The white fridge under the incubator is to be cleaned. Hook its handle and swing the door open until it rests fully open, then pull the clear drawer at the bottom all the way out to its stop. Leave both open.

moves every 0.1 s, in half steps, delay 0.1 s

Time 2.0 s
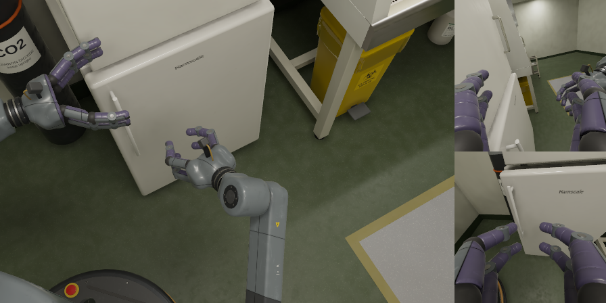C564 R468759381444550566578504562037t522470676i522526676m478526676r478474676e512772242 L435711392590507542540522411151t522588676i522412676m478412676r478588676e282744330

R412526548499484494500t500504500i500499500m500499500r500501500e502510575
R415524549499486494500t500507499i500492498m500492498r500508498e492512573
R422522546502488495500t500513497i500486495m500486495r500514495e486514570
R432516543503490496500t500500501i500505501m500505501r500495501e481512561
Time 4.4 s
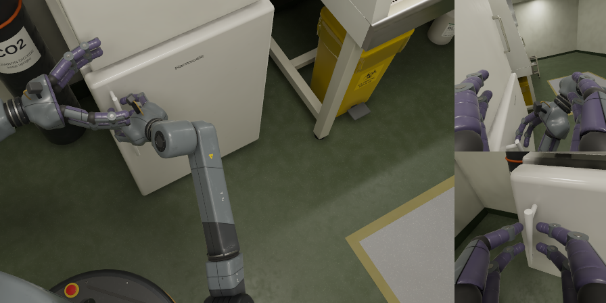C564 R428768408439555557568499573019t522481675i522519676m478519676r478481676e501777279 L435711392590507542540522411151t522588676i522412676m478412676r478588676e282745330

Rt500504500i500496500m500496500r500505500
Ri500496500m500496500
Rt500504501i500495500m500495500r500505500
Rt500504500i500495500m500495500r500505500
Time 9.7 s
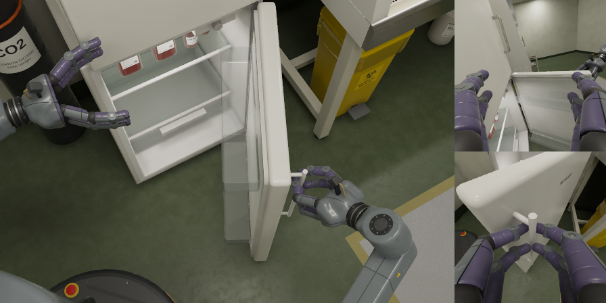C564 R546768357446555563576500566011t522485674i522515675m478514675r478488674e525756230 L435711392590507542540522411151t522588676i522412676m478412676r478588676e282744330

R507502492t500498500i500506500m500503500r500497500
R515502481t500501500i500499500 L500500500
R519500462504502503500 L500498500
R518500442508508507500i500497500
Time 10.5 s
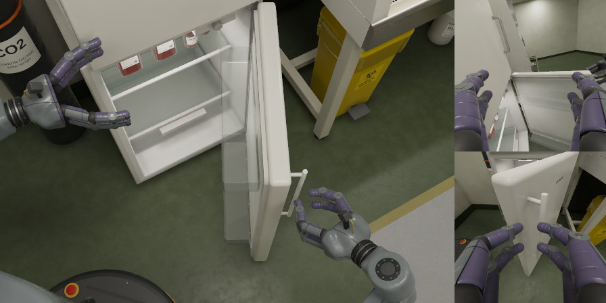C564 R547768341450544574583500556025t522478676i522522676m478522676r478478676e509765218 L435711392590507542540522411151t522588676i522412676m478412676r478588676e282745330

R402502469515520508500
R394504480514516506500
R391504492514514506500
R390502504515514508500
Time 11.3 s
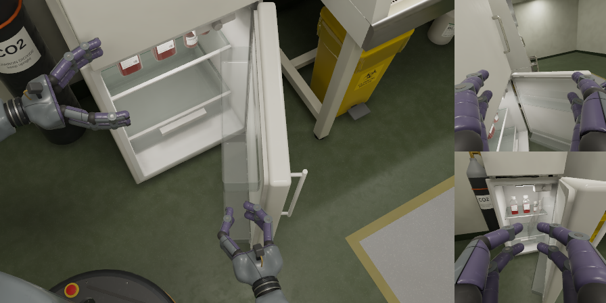C564 R504768338472521594596500529025t522478676i522522676m478522676r478478676e448773204 L435711392590507542540522411151t522588676i522412676m478412676r478588676e282745330

R475502584508518503500
R501502573504518500500
R521502550500516500500
R535502525496512500500
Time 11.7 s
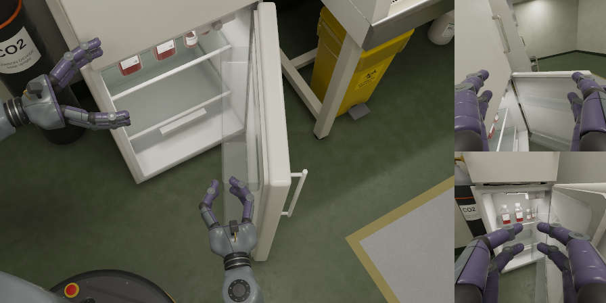C564 R499768356487514598599500513025t522478676i522522676m478522676r478478676e438777214 L435711392590507542540522411151t522588676i522412676m478412676r478588676e282745330

R547502508494512501500e521514514
R551500499493512499500e520512512
R560498499493514499500
R578500499491518500500
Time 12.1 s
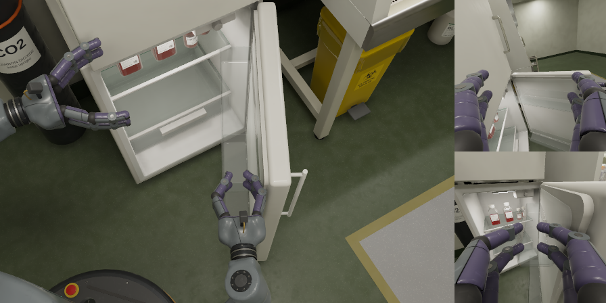C564 R509768358496519598600501504024t522478676i522521676m478522676r478478676e443780217 L435711392590507542540522411151t522588676i522412676m478412676r478588676e282745330

R592500501489520501500i500502500
R603500504487522502500e559520529
R606498510487522500500e564522539
R606498514489522501500i500503500e568520542
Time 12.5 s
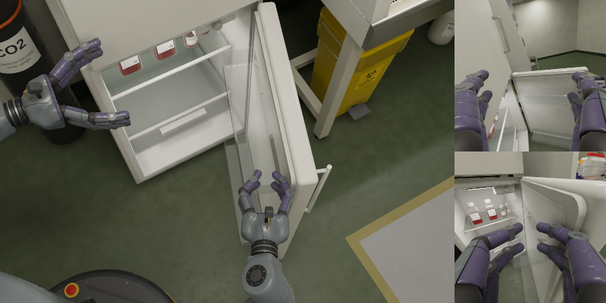C564 R530768359510526596599501489024t522478676i522521676m478522676r478478676e456784223 L435711392590507542540522411151t522588676i522412676m478412676r478588676e282744330

R606498519489522501500e571516547 L500500500
R606498523487522502500e572514554
R604498528488522504500i500503501e573510557
R604498533490522503500i500503501e571504561
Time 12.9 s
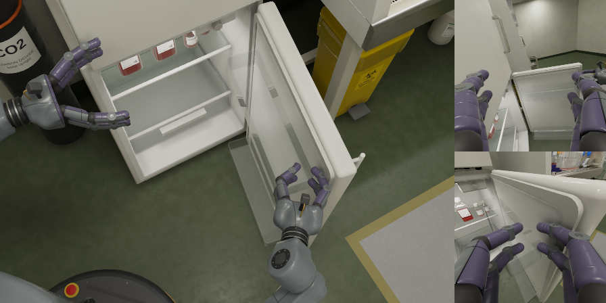C564 R553768364524534591597501474024t522478676i522521675m478522676r478478676e472787235 L435711392590507542540522411151t522588676i522412676m478412676r478588676e282745330

R599498537490520503500e571500565
R597498541490518503500e570494568
R595498546490518503500e569488571
R595498551493516504500i500503501e565482572
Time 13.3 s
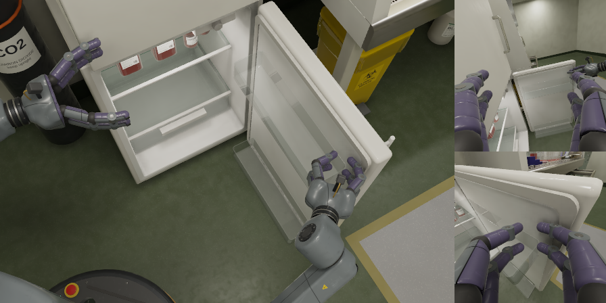C564 R575768373535541584592501461024t522478676i522522675m478522676r478478676e488786249 L435711392590507542540522411151t522588676i522412676m478412676r478588676e282744330

R591500553495514503500e563478571
R583500554494512501500e558474567
R573500553496508500500e551472562
R561500550498506501500i500503501e542472553
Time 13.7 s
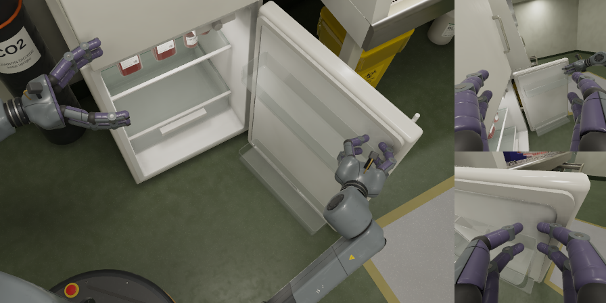C564 R593768383541545579588501453025t522478676i522522676m478522676r478478676e498782261 L435711392590507542540522411151t522588676i522412676m478412676r478588676e282745330

R550500542e533474544
R540500536i500502501e527478536
R530500528e519482529
R519500520i500501501e512488519
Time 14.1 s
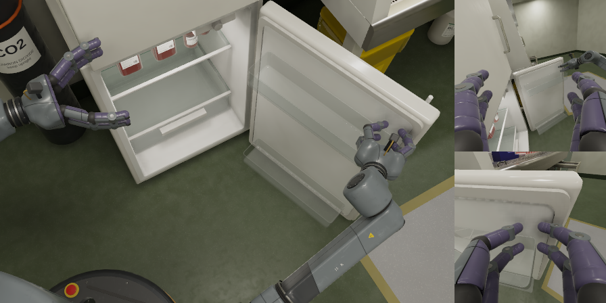C564 R605768392543546577587501451026t522478676i522523676m478522676r478478676e506776271 L435711392590507542540522411151t522588676i522412676m478412676r478588676e282744330

R511500513i500499500
R506500508
R504500504i500498499
hold
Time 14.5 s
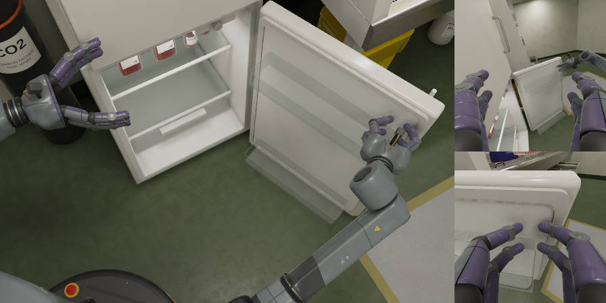C564 R608768395543546577587501451026t522478676i522523676m478522676r478478676e508774274 L435711392590507542540522411151t522588676i522412676m478412676r478588676e282744330

Ri500499500
hold
hold
R488496499500500496500t500494500i500507500m500506500r500494500
R476494492502500490500i500508500
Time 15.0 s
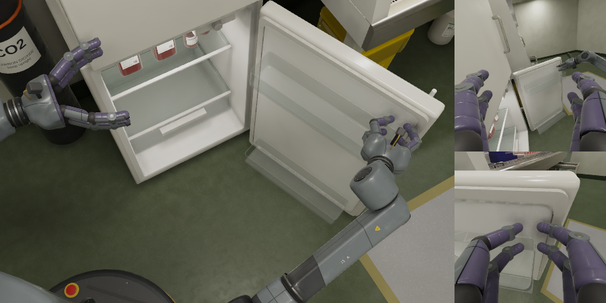C564 R608768395544546577587501450025t522478676i522522676m478522676r478478676e508774274 L435711392590507542540522411151t522588676i522412676m478412676r478588676e282744330

R450492485503500483500i500506500
R428492482504498476500i500502500e447540453
R406498491500490469500e441540445
R394504499496484466500e447530439
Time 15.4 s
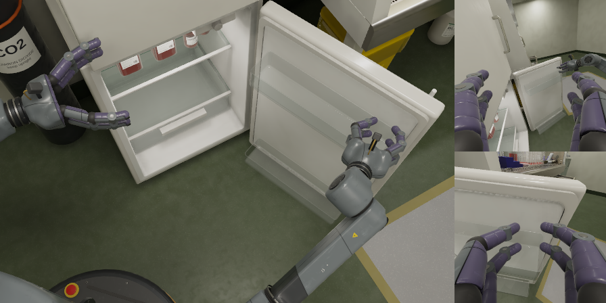C564 R593766392549536579587485453037t522472676i522529676m478528676r478472676e497782264 L435711392590507542540522411151t522588676i522412676m478412676r478588676e282745330

R391510510495482467500e461520439
R393514518494478470500e474512444
R394520524494476470500e486504449
R396522530492474470500e496498453
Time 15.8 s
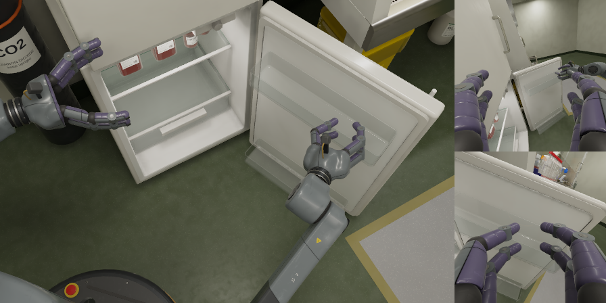C564 R570769396545528585586462467037t522472676i522529676m478528676r478472676e491785252 L435711392590507542540522411151t522588676i522412676m478412676r478588676e282745330

R400524532493474472500e506494459
R401524534493474472500e516490465
R403528535493472472500e524486472
R404528537493472472500
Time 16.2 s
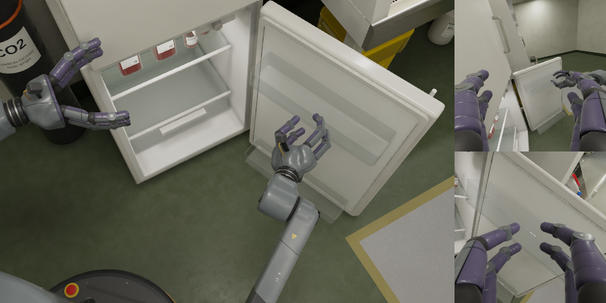C564 R547774403534525591581443486037t522472676i522529676m478528676r478472676e493784245 L435711392590507542540522411151t522588676i522412676m478412676r478588676e282745330

R405530539494472474500
R407530542494472474500
R408530544495472473500
R408532544495470473500
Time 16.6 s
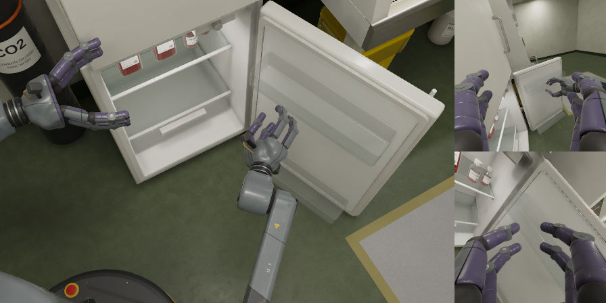C564 R526781412520523595568427503037t522472676i522529676m478528676r478472676e500780244 L435711392590507542540522411151t522588676i522412676m478412676r478588676e282744330

R409532546495470473500e555472524
R410532548498470474500e551472535
R409532550499470476500
R412534551501470475500
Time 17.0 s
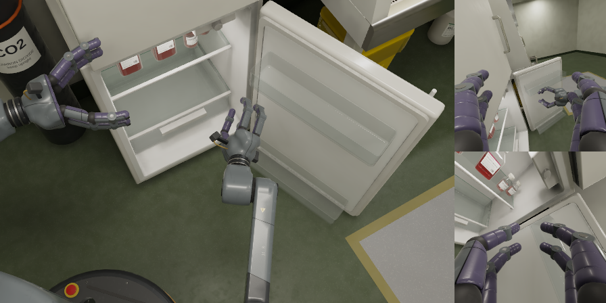C564 R508787421506522597552416516037t522472676i522529676m478528676r478472676e507777249 L435711392590507542540522411151t522588676i522412676m478412676r478588676e282744330

R412534553501470475500
R414536552501470475500
R419532552504472476500
R426532548504474478500
